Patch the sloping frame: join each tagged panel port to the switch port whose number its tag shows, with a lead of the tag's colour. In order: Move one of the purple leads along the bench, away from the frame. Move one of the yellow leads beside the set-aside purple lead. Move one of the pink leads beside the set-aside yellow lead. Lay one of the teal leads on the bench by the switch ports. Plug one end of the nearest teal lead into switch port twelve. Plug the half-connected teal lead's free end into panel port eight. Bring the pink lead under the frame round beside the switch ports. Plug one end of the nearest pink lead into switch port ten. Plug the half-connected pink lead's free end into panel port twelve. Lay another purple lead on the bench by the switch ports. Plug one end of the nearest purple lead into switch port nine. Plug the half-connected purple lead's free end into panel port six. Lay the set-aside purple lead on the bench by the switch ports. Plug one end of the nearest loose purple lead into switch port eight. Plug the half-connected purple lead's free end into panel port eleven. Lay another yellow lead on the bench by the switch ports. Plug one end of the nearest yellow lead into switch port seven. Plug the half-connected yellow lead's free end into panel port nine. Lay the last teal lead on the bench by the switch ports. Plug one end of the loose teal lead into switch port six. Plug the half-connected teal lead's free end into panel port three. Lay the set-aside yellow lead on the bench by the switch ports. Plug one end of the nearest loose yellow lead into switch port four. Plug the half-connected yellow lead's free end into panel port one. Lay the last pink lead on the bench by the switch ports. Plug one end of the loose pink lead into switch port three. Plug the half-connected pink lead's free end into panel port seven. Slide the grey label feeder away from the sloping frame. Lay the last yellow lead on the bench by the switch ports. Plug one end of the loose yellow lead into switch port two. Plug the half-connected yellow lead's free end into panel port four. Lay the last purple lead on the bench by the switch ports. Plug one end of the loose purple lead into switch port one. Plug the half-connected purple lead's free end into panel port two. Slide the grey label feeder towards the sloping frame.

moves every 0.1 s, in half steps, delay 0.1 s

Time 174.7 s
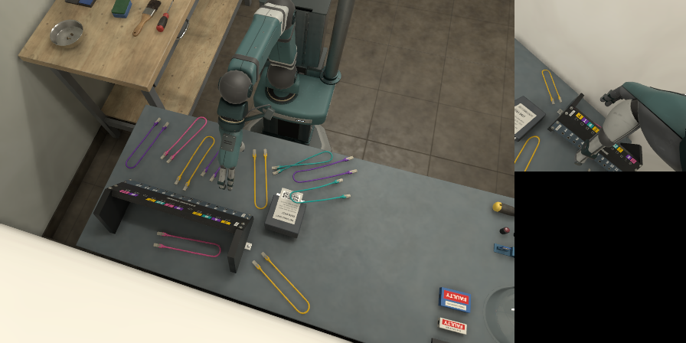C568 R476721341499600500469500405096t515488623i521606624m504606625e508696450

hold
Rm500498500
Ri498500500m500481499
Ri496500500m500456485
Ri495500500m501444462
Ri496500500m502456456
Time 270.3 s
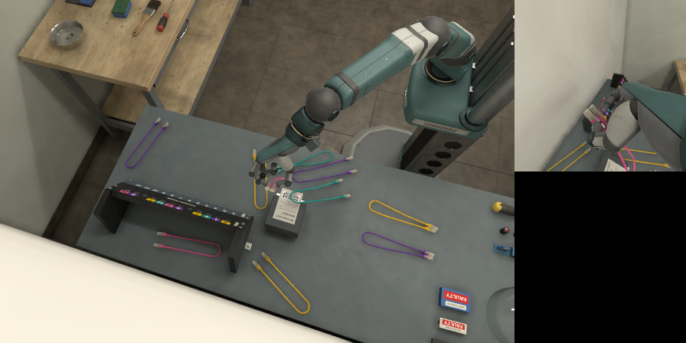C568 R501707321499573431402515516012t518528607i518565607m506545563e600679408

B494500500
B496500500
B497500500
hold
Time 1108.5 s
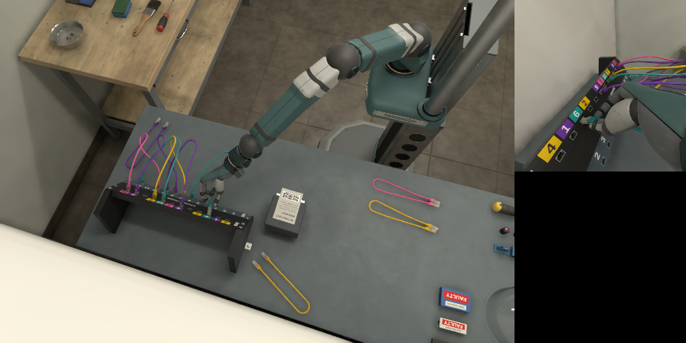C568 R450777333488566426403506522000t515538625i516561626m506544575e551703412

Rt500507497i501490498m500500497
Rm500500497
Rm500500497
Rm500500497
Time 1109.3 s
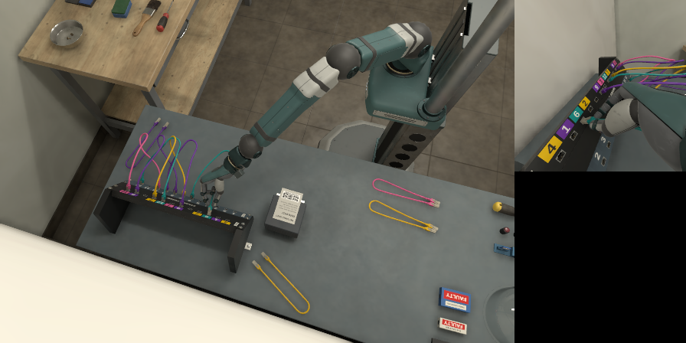C568 R450776333488566426403506522000t515538624i516558625m507544569e551703412

R502498490500500500500
R500500491t501507498i501493498m500500499
R500504491500500500500m500500499
R499504489
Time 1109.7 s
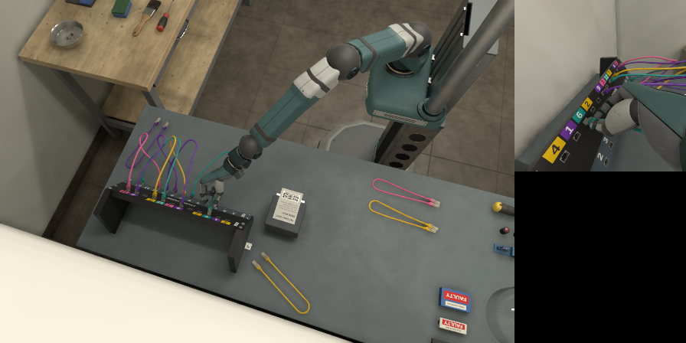C568 R450776332488566426403507522000t515539624i516558625m507544567e551704411

R499504489
R499504489500498500500
R500504491
Rm500500501
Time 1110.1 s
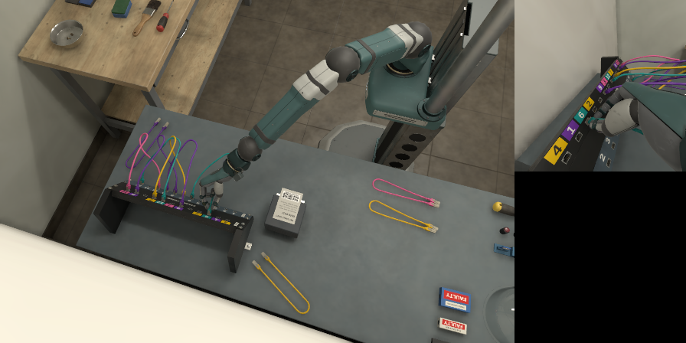C568 R450776330488566426403507521000t516539624i516558625m507544566e551705410

hold
hold
R502502499500500500500
R501498502
R501498502
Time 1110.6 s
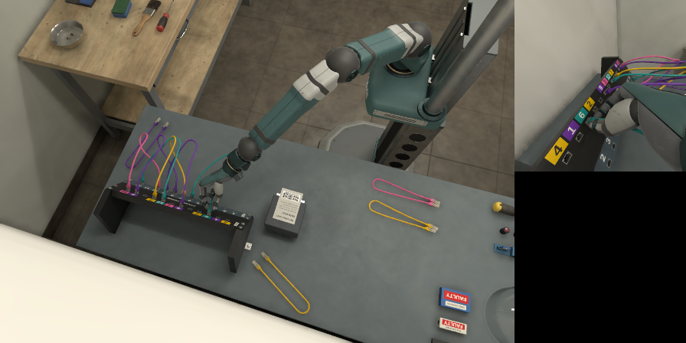C568 R450776330488566426402506521000t516538624i516558625m507544567e551705410

Rt500508498m500500499
Rt500505499i501495499
hold
hold
Rm500500501
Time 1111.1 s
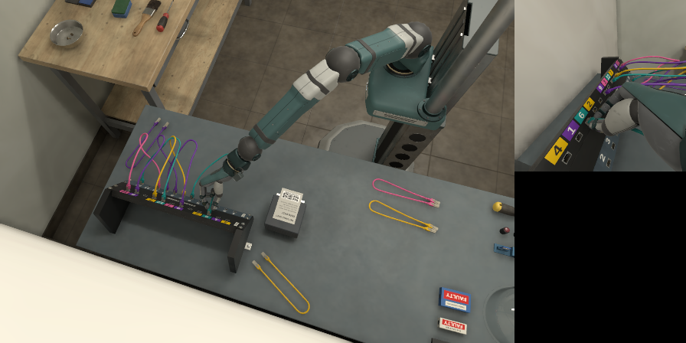C568 R450776331488566426402506521000t516538625i516558626m507544566e551705411

Rt499501499i500499499m500500502
Rt499494500i499505500m500498504
Rt499489500i499509500m499500507
Rt499489500i499509500m499500507
Rt500493500i500506500m499502505
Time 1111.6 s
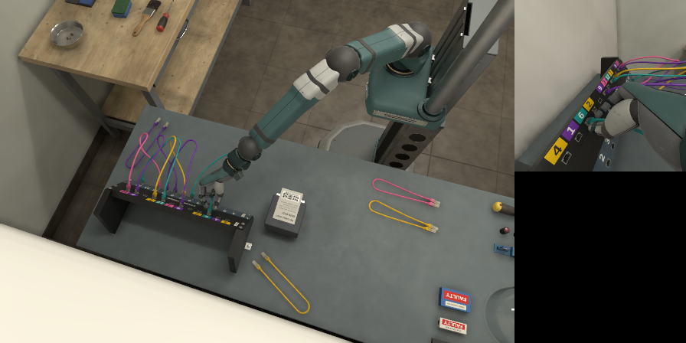C568 R450776331488566426403506521003t515534625i515561625m507543569e551705411

Ri500502500m500501504
Rm500501503
R500498500m500500503
R503486501
R507472501
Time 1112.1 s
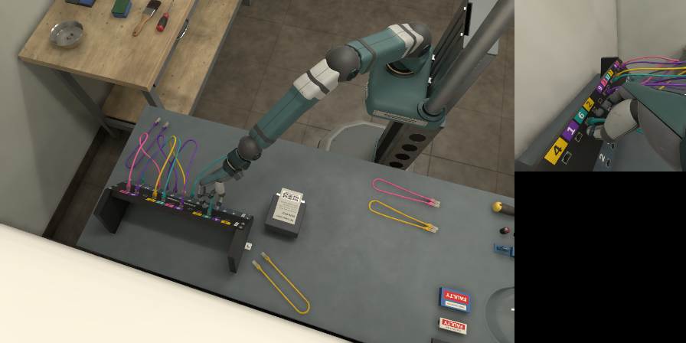C568 R450775331488566426403506521014t515527625i515567626m506544575e551705411

R512458503
R515452504m500500499
R513456505m500500498
R511466504
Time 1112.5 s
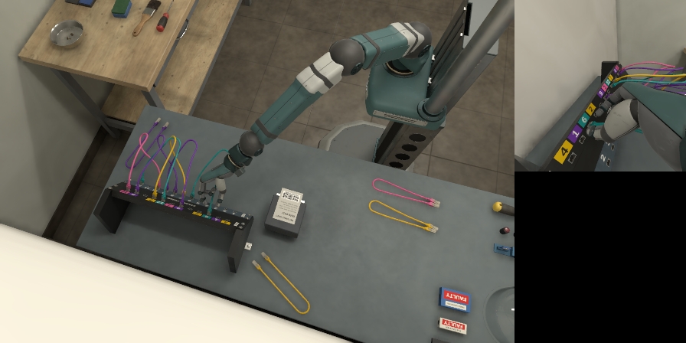C568 R452768332488566426402506521014t515527625i515567626m506544576e554698412

R507482501
hold
hold
hold
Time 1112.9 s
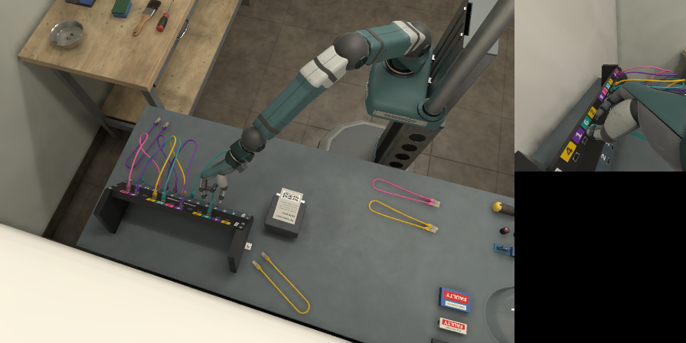C568 R454764332489566426402507521014t515527625i515567625m506544575e555695413

Rt500499500i500503501
Rt500490501i499513502
Rt500476501i499527501
Rt500466499i500529499
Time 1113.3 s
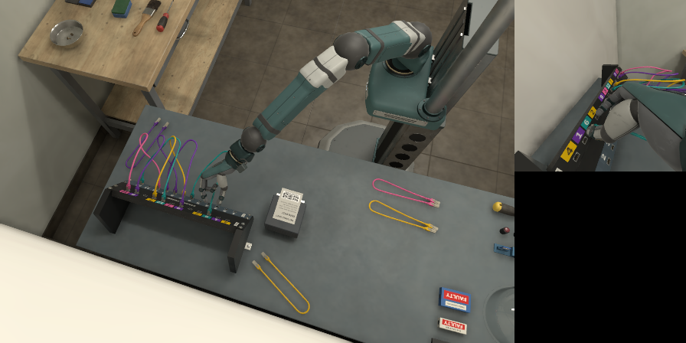C568 R453764332489566426402507521017t515525625i515570627m506544575e555695413

Rt500471497i500527496
Rt500481497
hold
hold
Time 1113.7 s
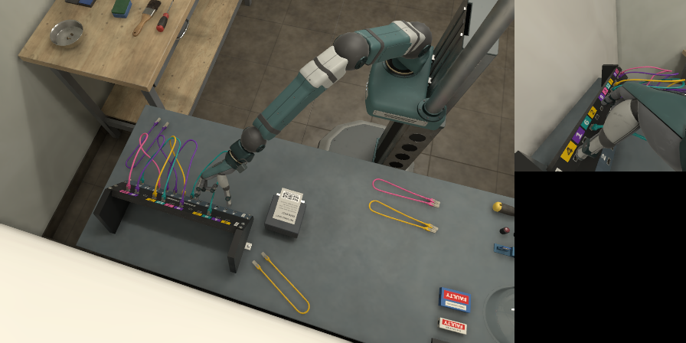C568 R453764332489566426402507521068t515491624i515604624m506544574e555695413

R501496502
R502484508
R504470514t500510502i500494502
R517462521503500501500t500516501i500488502
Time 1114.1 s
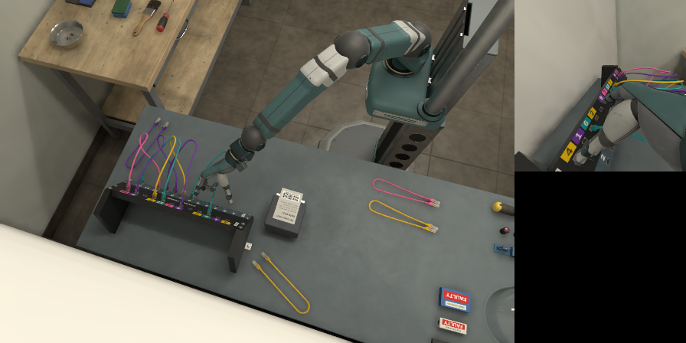C568 R454763332488566426402507521072t515488623i515606624m506544574e556694413

R535466523507496501500t500515500
R562488519514488502500t500511495i500488498
R587516512521480503500t500509489i500490492
R607534507526474503500t500511483i500489486
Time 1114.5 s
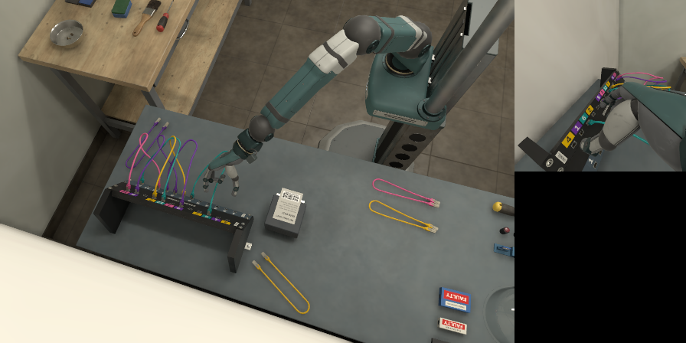C568 R463758337491571430401504516046t515506622i515590625m506544574e561684417

R620540505527470505500t500510486i501489484
R625540507527468505500t501509491i502490489
R625540507529466504500t500504497i501497495
R627540507529464504500t501504499i501497499
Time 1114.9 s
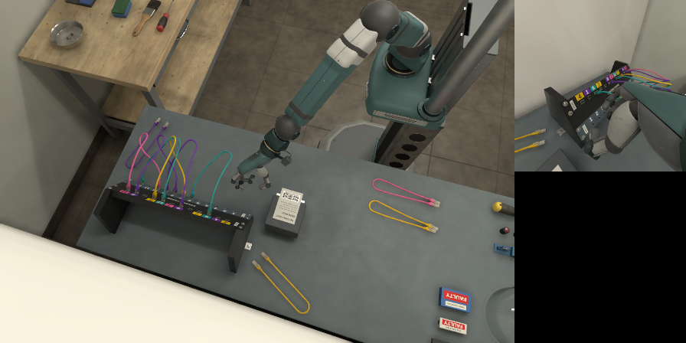C568 R487766340501583444400498496027t516518607i516576608m506544574e570674418

R629542506527464505500t500501500
R628542504525462506500t500502500i500496499m500500498
R628542504527460505500t500499500i500499499m500500499
R628542504526458508500t500502499i500497499m500500499
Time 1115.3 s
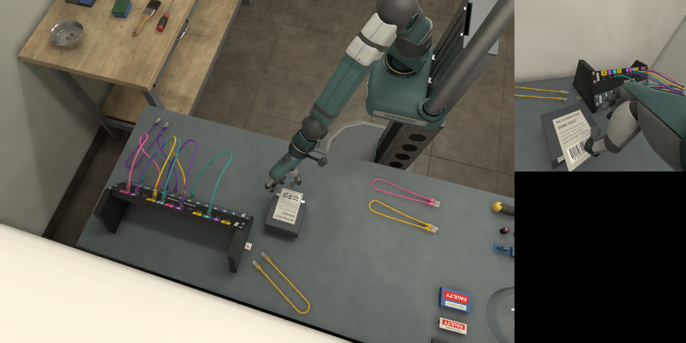C568 R513775343509592462405497469023t516520606i517573607m506544574e579668419

R629542506526456508500t500499500i500499500m500500501
R624540506523458507500t500502500i500497500m500500499
R614538504520460506500t500499501i500501501m500500501
R598532502518464505500t500501500i500498500
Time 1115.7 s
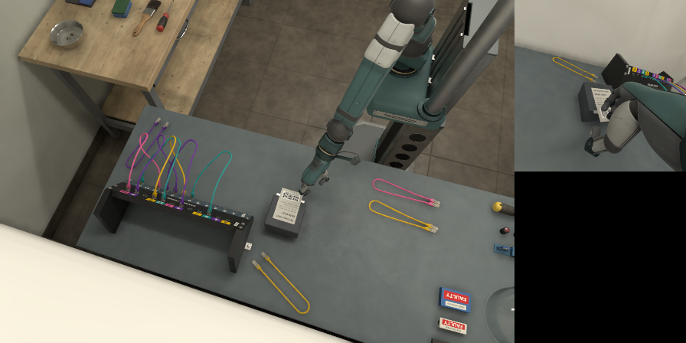C568 R539784346512598481419499442022t516521606i517571607m506544573e587664418

R582528501515470504500i500501500
R560520501511478504500i500501500
R541512498505484502500
R523506498503492501500
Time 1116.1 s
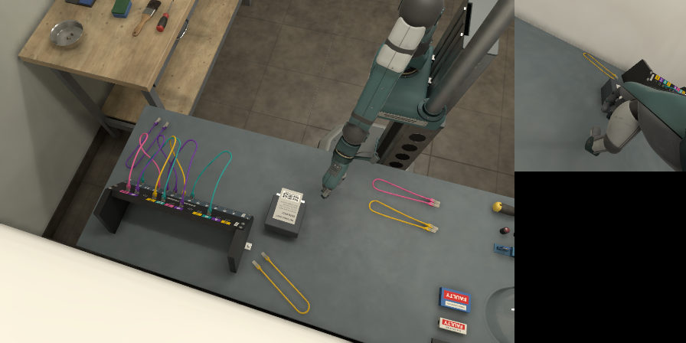C568 R552789347511599492431502428021t516521606i517572607m506544574e591664416

hold
hold
hold
B499500500
B492500500
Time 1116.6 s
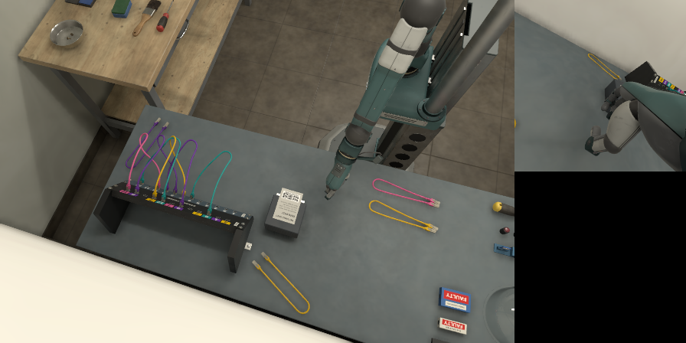C568 R555790347511599494433503426022t516521606i517573607m506544574e592664415

B479500500
B463500499
B450500499
B442500499
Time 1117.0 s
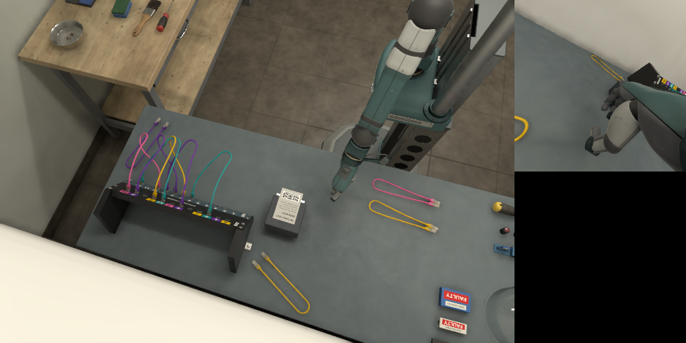C568 R562790345511599494433503426022t516521606i517573607m506544574e600664413

B440500499
B441500499
B448500499
B458500499
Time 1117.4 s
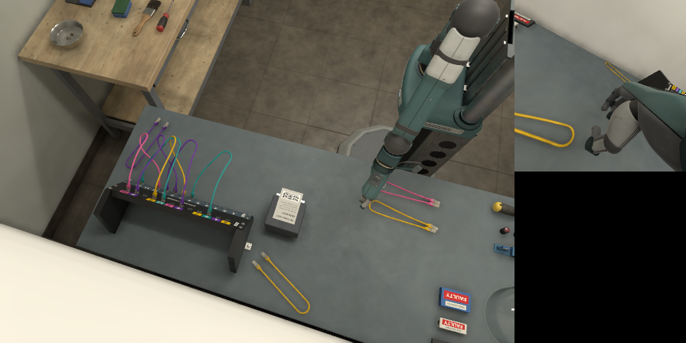C568 R586789338511599494433503426022t516521606i517573607m506544574e623664406

B473500499
B488500499
hold
hold
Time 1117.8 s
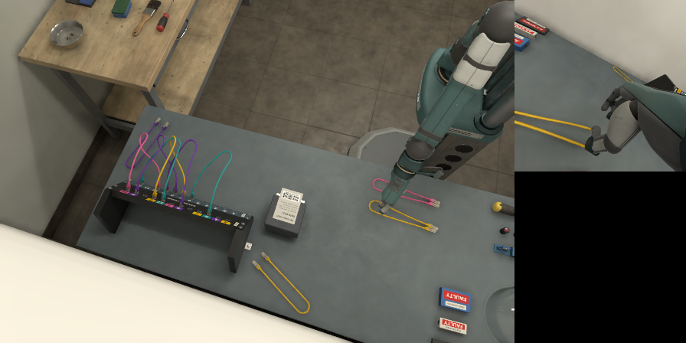C568 R598789334511599494433503426022t516521606i517573607m506544574e634664402

hold
hold
hold
hold
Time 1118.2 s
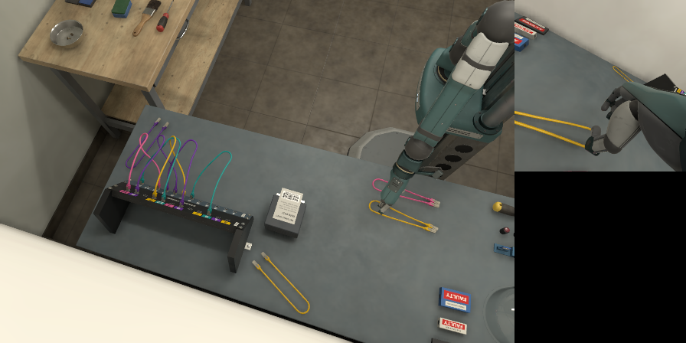C568 R597789334511599494433503426022t516521606i517573607m506544574e634664402

hold
hold
R514508496500496500500
R530518488500492500500
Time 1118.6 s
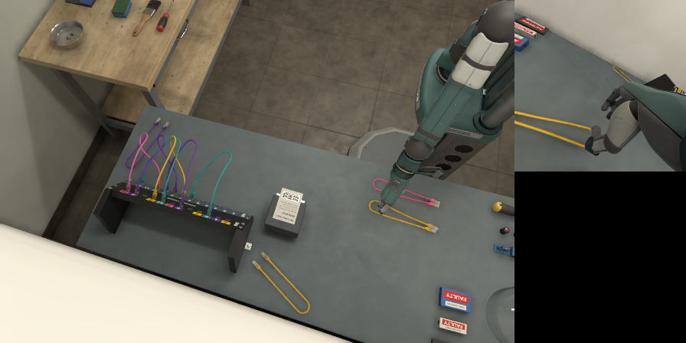C568 R597790334511599494433503426022t516521606i517573607m506544574e634664402

R550528479500488500500
R566538471500484500500
R585548464500480500500
R596554459500476500500
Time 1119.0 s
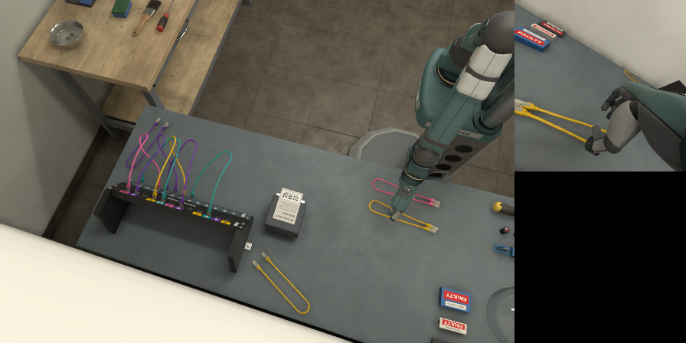C568 R608796330511599495440503420022t516521606i517573607m506544574e636666397

R590550462500478500500
R579542470500482500500
R560530478499486498500
R542520485499492498500
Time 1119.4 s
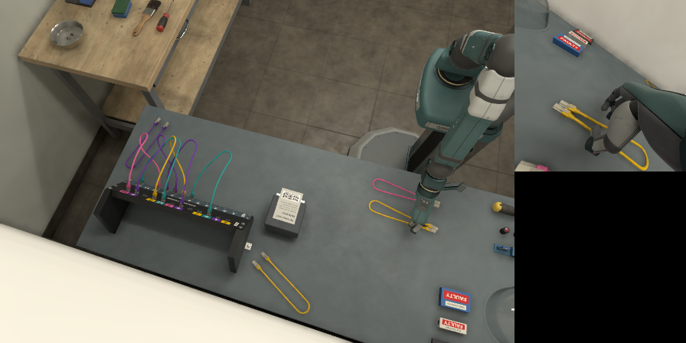C568 R625806323512599497453503412022t516521606i517573607m506544574e640673387

R522510490500496500500
R509504496500498500500
hold
hold
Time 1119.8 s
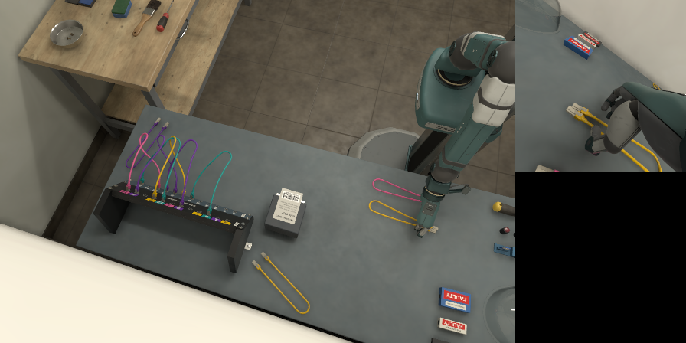C568 R629808321512599497456503410022t516521606i517573607m506544574e642675384

hold
R512500497500498500500
R523502492500494500500
R532504487500492500500
R535506486500492500500
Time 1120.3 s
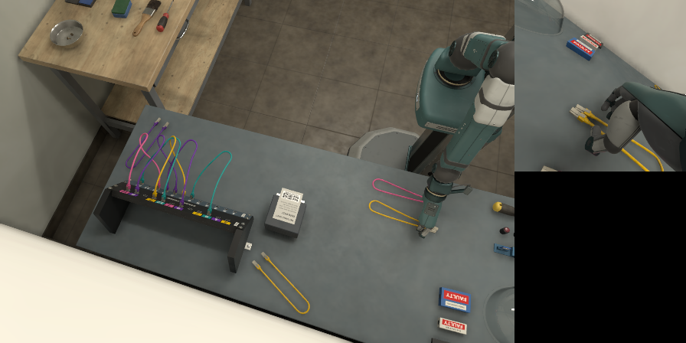C568 R631808320512599498457503410022t516521606i517573607m506544574e643675383

R526512490
R515518495500498500500
R505520497
R502518499t501505500i500495500
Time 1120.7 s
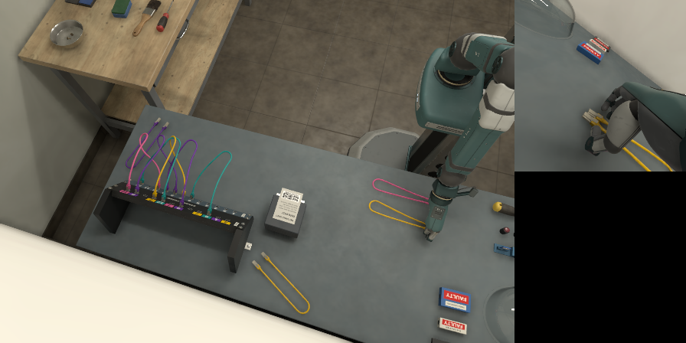C568 R636811318513599498461503408022t516521606i517573607m506544574e645677381

R500512500
R500506500
Ri501495500
R501500502i500495500
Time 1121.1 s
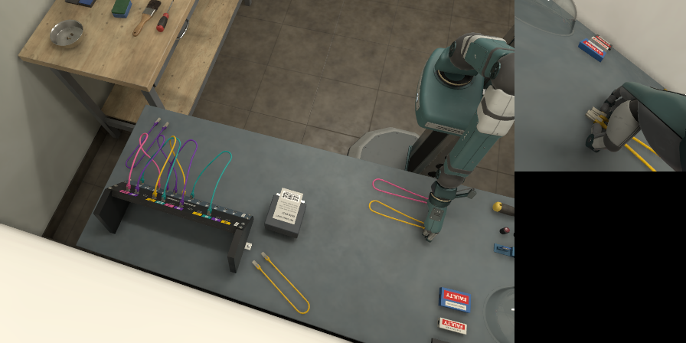C568 R636813318513599498461503408015t517526606i517568607m506544574e645679379

Rt500501500
Rt500499500i500499500
Rt500501499i500499499m500500499
Rt500503499i501496498m500500497
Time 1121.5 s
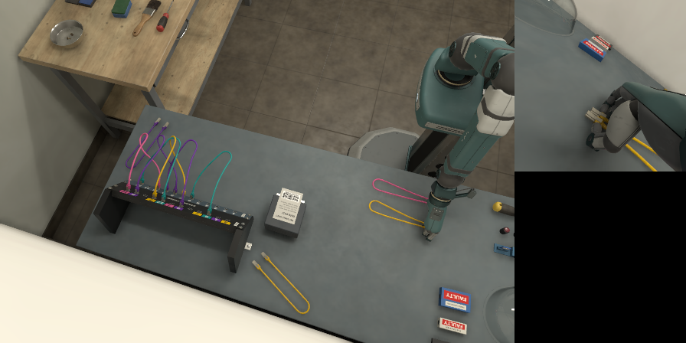C568 R636814318513599498461503408013t517526606i517565608m506544574e645679379

Rt500506498i501494497
Rm500500497
Rt501507498i501493497m500500497
Rm500500497
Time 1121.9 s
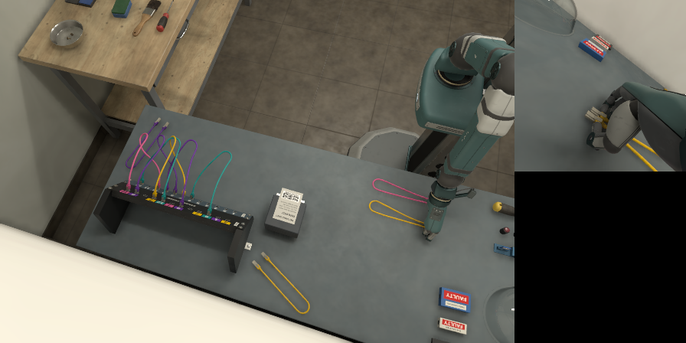C568 R636814318513599498461503408012t517528606i518564607m506544571e645679379

Ri501492497m500500497
Rm500500497
Rm500500497
R500488500m500500497
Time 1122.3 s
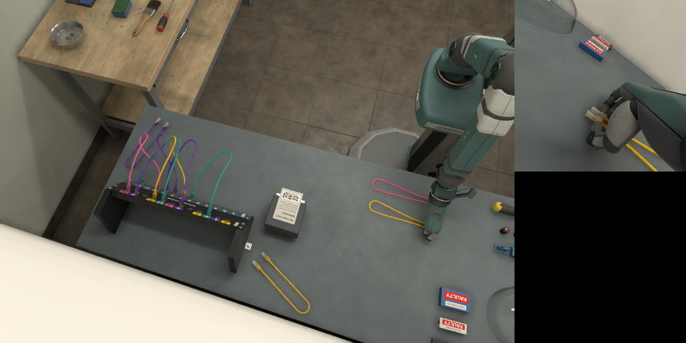C568 R636814318513599498461503408011t518528606i518565608m506544568e645679379

R500474500m500500497
R502458504
R502446508m500501498
R506430517
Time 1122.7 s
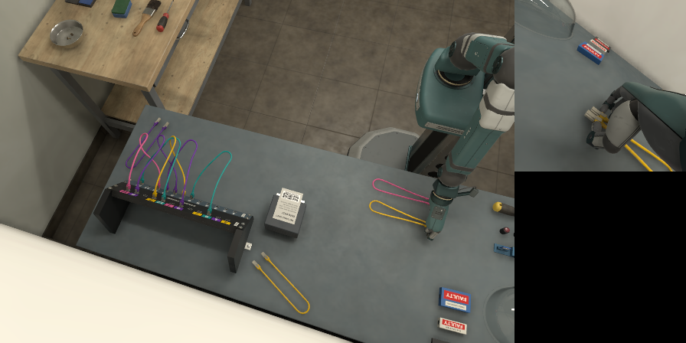C568 R636810318513599498461503408011t518528606i517565608m506544564e646676382

R508418527500498500500
R511404532
R511396532
R510388526t499506497
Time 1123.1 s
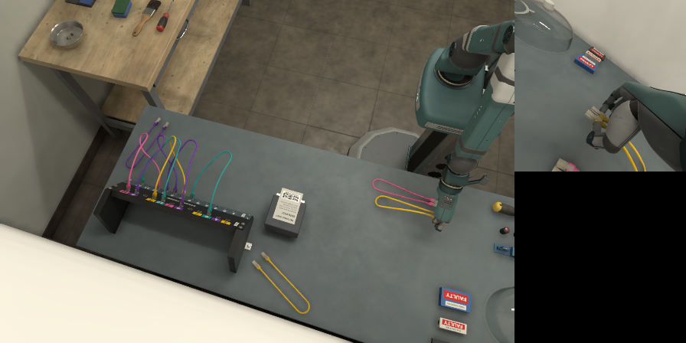C568 R638795322512599498462503408011t518528606i517565608m506545563e649664396

R507380519
R504374514
R503372507
R503382505
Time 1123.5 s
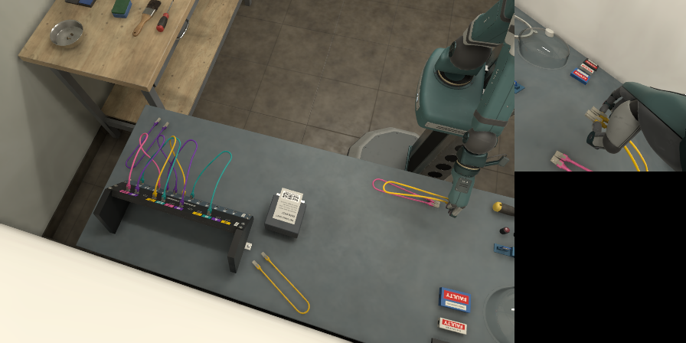C568 R639768328512599498462503408011t517528606i517565608m506545563e654653418

R502396504
R501412502
R501428502
R501446502
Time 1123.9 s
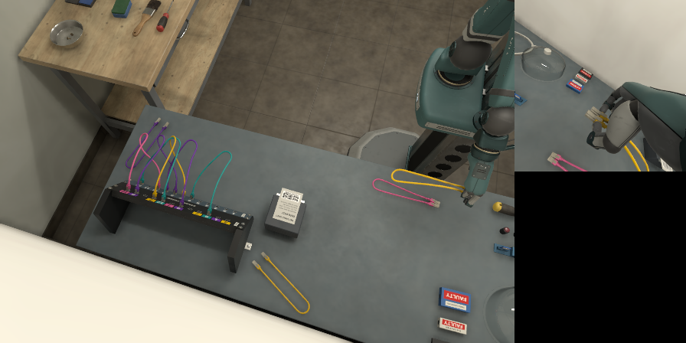C568 R640746329512599498462503408011t517528606i517565608m506545563e658650433

R501462502
R500478500
hold
hold
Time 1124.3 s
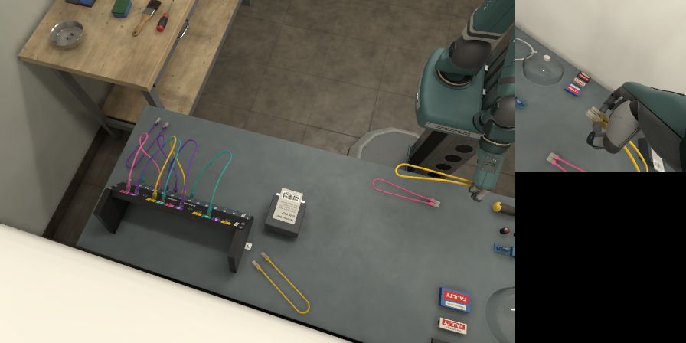C568 R640737329513599498462503408011t517528606i517565608m506545563e659649437

hold
hold
hold
R487502506500504500500
R475504512497510499500
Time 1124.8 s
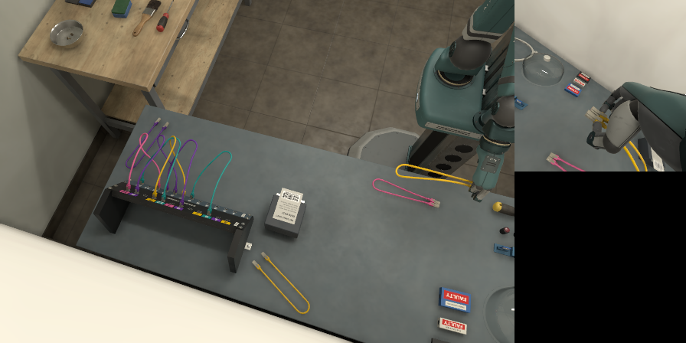C568 R640737329513599498462503408011t517528606i517565608m506545563e659649437

R458504520496516497500t500505498
R446504526496522495500
R429508531494528496500
R416510537492532497500
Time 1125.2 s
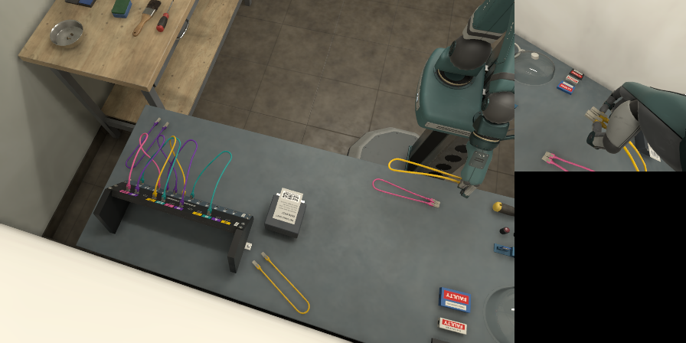C568 R633738332514599495452502412011t517528606i517565608m506545563e659649439

R403512543491538495500
R396512547491540495500
R391512549491540495500
R389512550491540495500
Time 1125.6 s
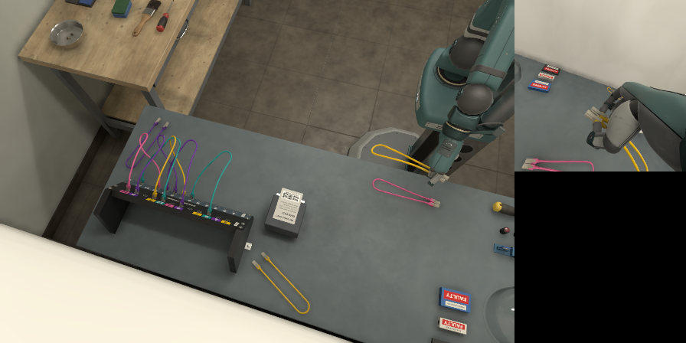C568 R615740340516598484431499427011t517528606i517565608m506545563e659649441

R390514552489542496500
R391514551489540496500
R391514551490538498500
R390512552490538498500
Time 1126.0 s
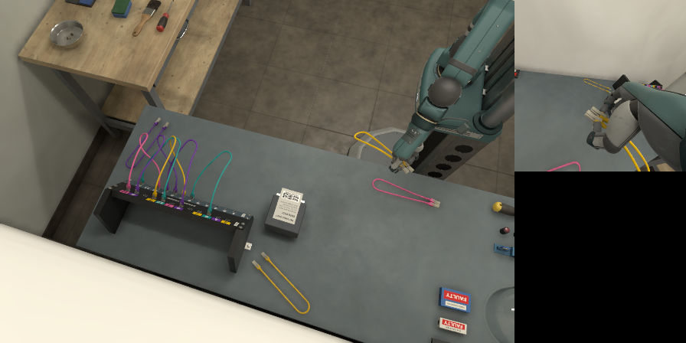C568 R593743348513595473413498450011t517528606i517565608m506545563e657649439

R390514554488538499500
R392512553488536499500
R392512553489534501500
R391512551489534501500
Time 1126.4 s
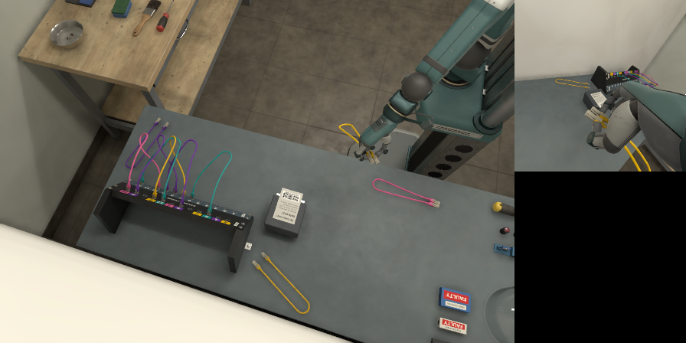C568 R572745357507593463403497475011t517528606i517565608m506545563e651650435

R394514552487534500500
R394514552487532501500
R394514552487530501500
R394514552487530501500
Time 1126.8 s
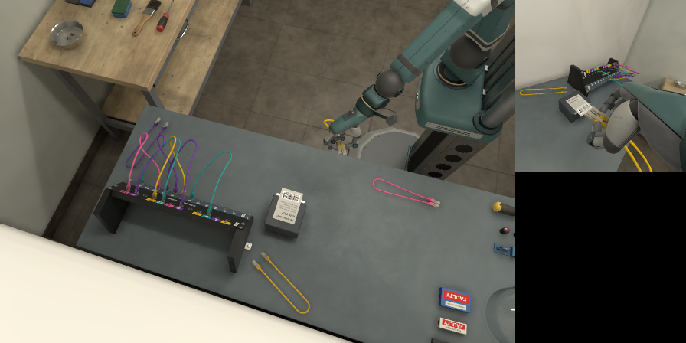C568 R550748366498589454400496498011t517528606i517565608m506545563e641652431

R394514552487528501500
R394514552487528501500
R394512552487526501500
R396512551488526503500
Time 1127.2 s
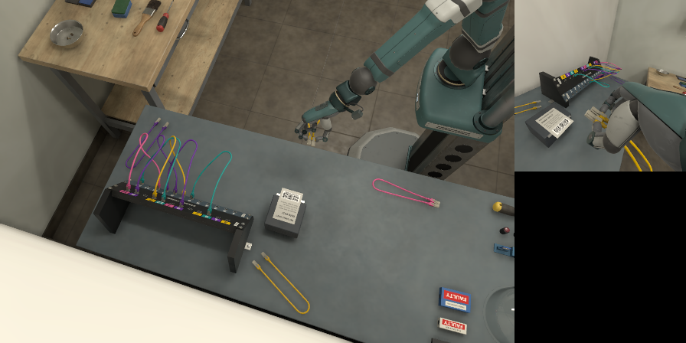C568 R529750375488585448402497518011t517528606i517565608m506545563e629656429

R398514550486524504500
R397514549486524504500
R395514549486522504500
R399518548488522503500
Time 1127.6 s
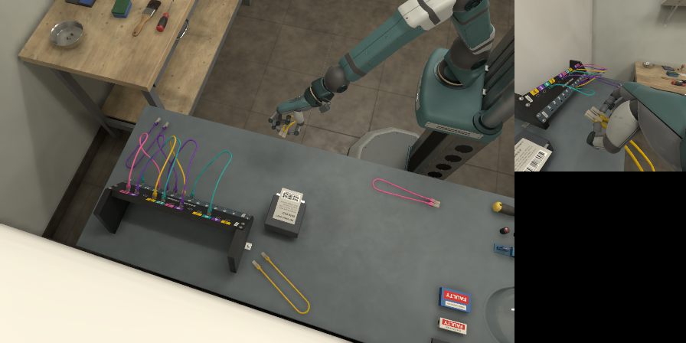C568 R507753384477579443406498535011t517528606i517565608m506545563e616663428

R407534537488518503500
R421554520491512504500
R445576497i502491496
R467590478498500501500
